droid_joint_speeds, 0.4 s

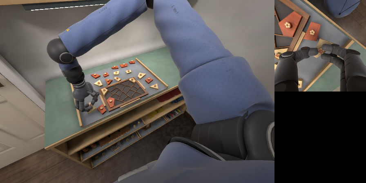R joints 112 20 -113 121 -67 10 69, 609 4 895, 1 0 -100, -50 87 0, 7, tips 0 -17 159, 15 13 160, -15 13 160. Torso joints 618. Base. Camera 126 -43 1435, 59 -35 -73, -51 -86 0

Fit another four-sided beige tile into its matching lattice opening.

[0.16, 0.37, -0.22, 0.24, 0.06, -0.04, -1.67, 1.00, 0.000, 0.000, 0.000, 0.000, 0.000, 0.000, 0.000, 0.000, 0.000, -0.001, 0.000, 0.000, 0.000]
